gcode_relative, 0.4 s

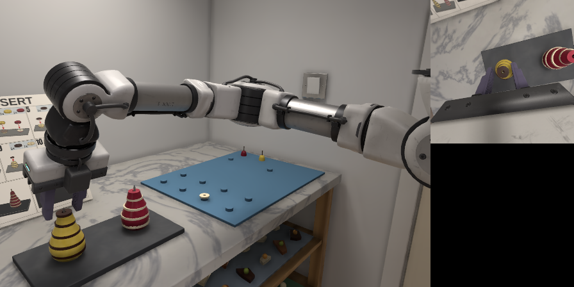R 698 383 109, 43 3 -90, 6 -100 -1, 38. Base. Camera 174 530 352, 70 -67 -25, -69 -72 2

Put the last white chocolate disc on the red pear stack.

G91 G1 X0.8 Y-14.4 Z40.1
